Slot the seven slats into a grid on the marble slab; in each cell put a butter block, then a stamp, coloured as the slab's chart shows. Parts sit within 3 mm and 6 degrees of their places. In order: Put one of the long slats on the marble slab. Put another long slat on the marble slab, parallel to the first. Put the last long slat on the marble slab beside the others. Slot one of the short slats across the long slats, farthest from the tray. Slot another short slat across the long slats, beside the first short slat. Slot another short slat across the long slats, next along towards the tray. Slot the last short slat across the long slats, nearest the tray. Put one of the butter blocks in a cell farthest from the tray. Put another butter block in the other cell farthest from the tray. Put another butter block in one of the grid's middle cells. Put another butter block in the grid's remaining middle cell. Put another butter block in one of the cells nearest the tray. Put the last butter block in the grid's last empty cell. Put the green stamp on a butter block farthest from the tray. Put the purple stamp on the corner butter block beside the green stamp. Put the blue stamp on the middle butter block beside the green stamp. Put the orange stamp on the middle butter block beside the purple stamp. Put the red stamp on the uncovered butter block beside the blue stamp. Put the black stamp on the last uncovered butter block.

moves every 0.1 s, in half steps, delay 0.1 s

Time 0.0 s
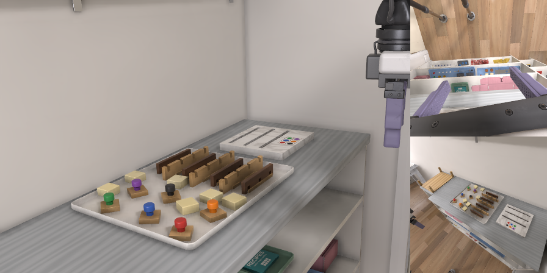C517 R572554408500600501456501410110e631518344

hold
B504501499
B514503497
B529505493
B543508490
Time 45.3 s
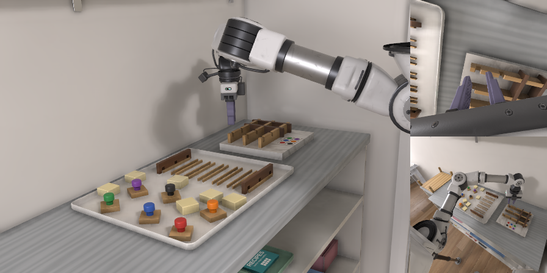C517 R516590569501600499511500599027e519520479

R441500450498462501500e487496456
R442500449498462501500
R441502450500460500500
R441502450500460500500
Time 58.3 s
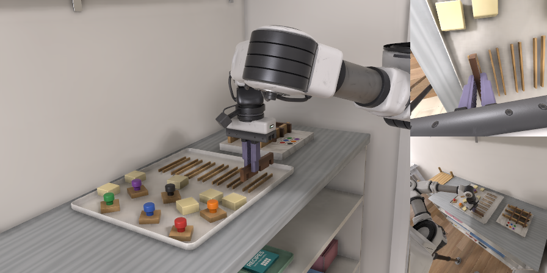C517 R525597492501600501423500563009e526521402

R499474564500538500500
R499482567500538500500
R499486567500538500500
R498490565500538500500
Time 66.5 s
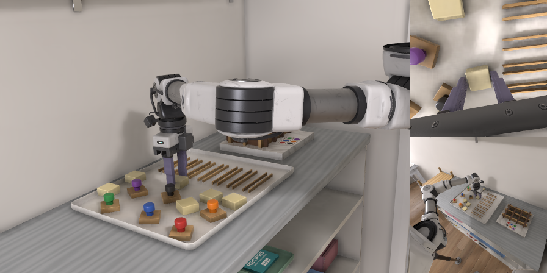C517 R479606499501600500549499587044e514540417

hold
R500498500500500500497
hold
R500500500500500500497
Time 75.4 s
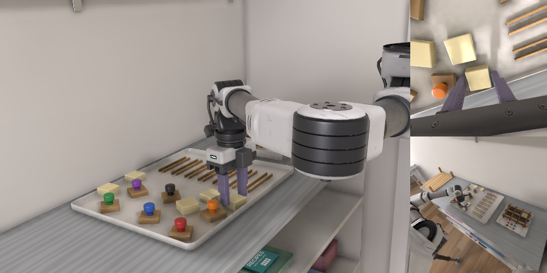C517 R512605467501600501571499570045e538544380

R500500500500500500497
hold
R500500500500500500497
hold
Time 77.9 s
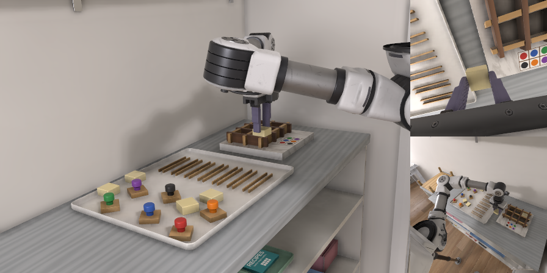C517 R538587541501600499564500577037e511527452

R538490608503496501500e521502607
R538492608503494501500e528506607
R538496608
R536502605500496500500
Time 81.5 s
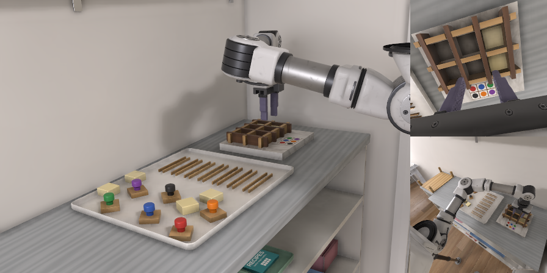C517 R546589573500600500562500578050e520529486

R446500402497512499500
R445504403500512500500e471510400
R445504403500512500500
R446504402499512498500
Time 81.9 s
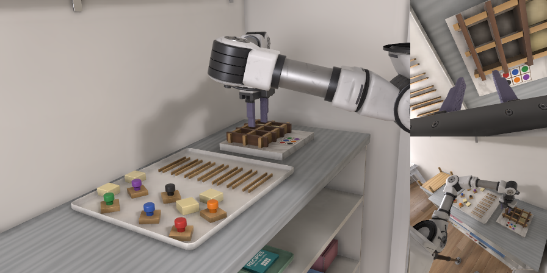C517 R535588553501600500569500572050e513528465

R447504403497512499500
R446504404498512501500
R445504403500512500500
R446504402500512500500
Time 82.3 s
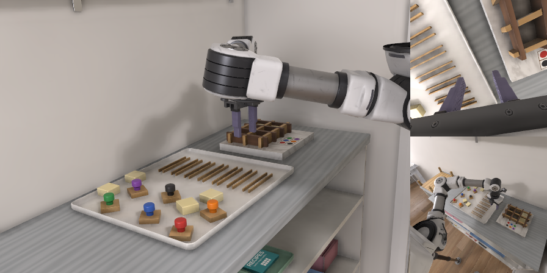C517 R524589532501600500575499566050e511530443

R446504402498512501500
R446504402498512501500
R446504402499512498500
R445502403499510498500
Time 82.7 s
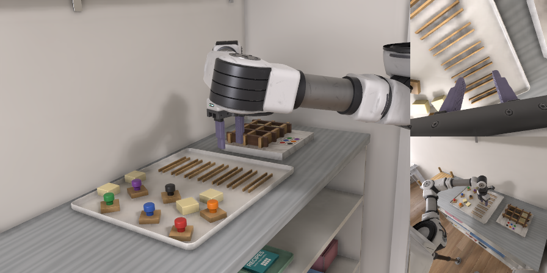C517 R512590512500600501581499559050e514532421

R446502404500510500500
R447502403498512501500
R446502402498512501500e537520430
R446506402500512500500e539522434
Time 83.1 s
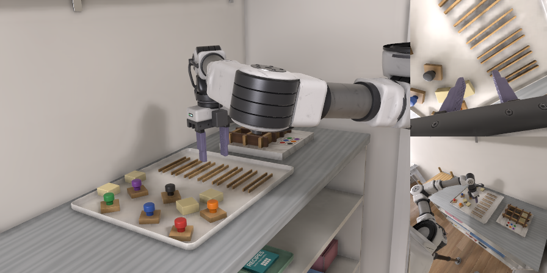C517 R501590491501600501585499552050e521534403

R447512403500512500500
R454518413500510500500
R459524426500508500500
R472528451497506499500
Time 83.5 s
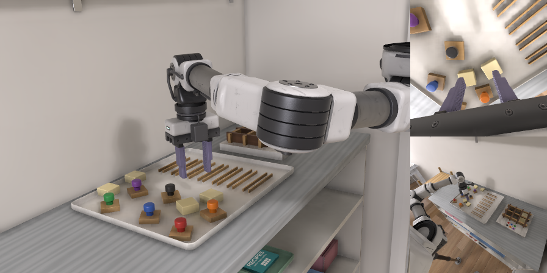C517 R490592472501600501589499545050e530538390

R483526473498504501500
R494516490
R498506497500500500500
hold
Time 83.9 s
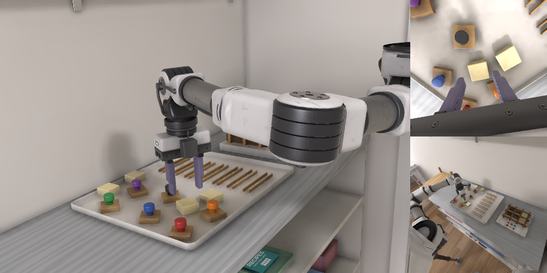C517 R486597464501600501591499542050e532541387

R501500502
hold
hold
hold
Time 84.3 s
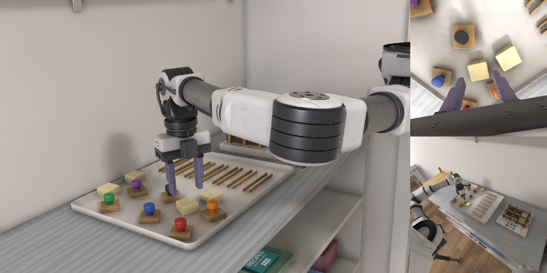C517 R486597464501600501591499542050e532541387

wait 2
R500518500
R500534500
R500540500
R500532500500500500497
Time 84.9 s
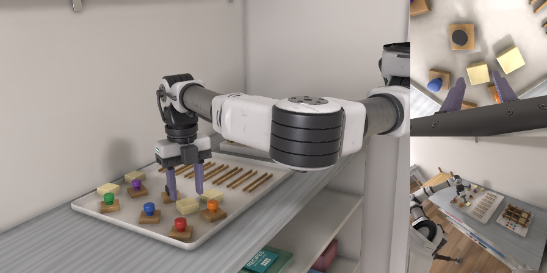C517 R486602464501600501591499542050e532543387

R500520500
R500510500
R500504500
hold
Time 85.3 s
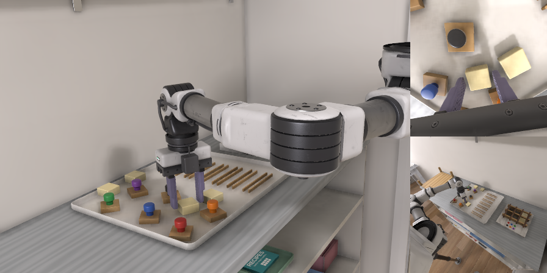C517 R486606465501600501591499542048e532545387

R500500500500500500497
hold
R500500500500500500497
hold
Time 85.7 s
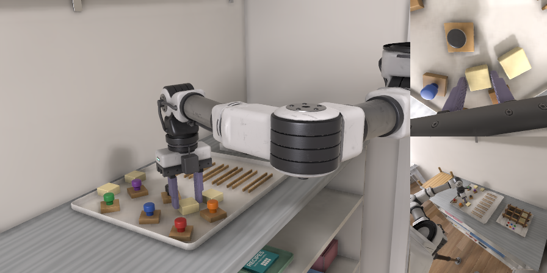C517 R486606465501600501591499542041e532545387

R500500500500500500497
hold
R500500500500500500497
R500496500
R502478499
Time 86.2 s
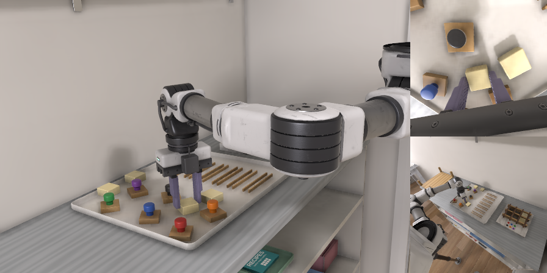C517 R486606465501600501591499542038e532545387

R505456504500502500500
R515448524500506500500
R526450550500512500500
R538462573500520500500
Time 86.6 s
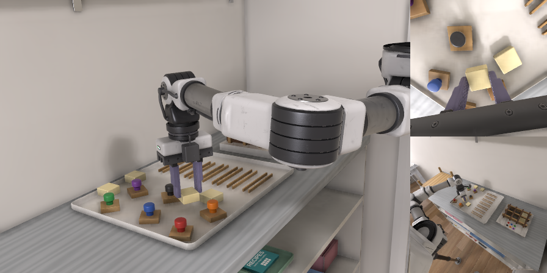C517 R487598466501600501592499540038e531541387

R548472590500526500500
R554484598500528500500e456494565
R553490601500526500500
R553494601500526500500
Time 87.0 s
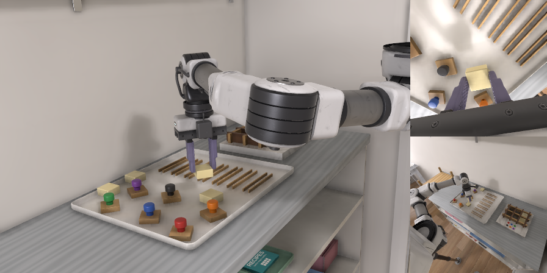C517 R497592484501600500597499524038e524538398

R553492601500528500500
R555490600500528500500
R555490600502528499500
R554488598502528499500
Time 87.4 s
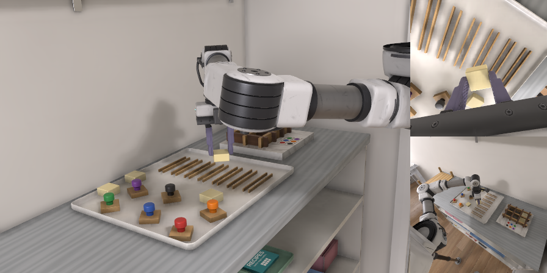C517 R508590505501600500600499504038e515536415

R552488600500526500500
R553488601500526500500
R555490600500528500500
R555490600502528499500e494502605
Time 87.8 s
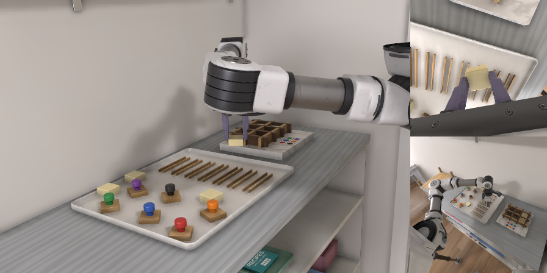C517 R519588526501600499599499485038e510533436

R555490600502528499500e500504603
R554490598500528500500e509500605
R554492598501528502500
R555496600503526501500
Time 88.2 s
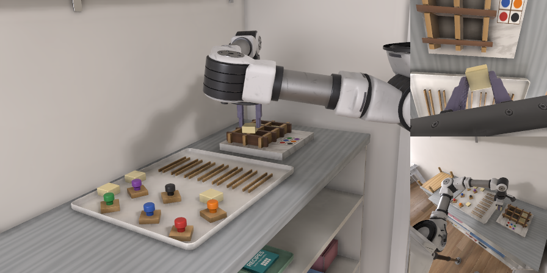C517 R531586547501600499594499465038e511533459

R554502598502526499500
R548512590500524500500
R541522578500522500500
R528528553502514499500
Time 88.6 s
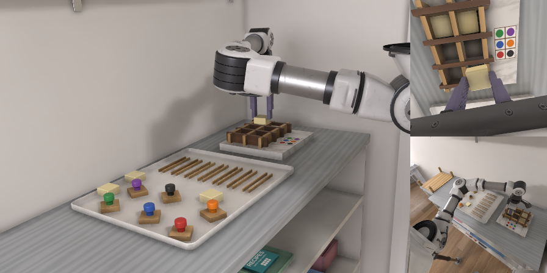C517 R542587567501600499585498448038e516534481

R515526528503508501500
R504516510
R502506503
hold
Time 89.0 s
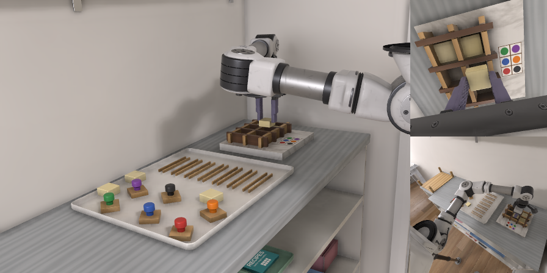C517 R546592574500600499581499441038e519536488

hold
R500506500
R500514500
R500520500
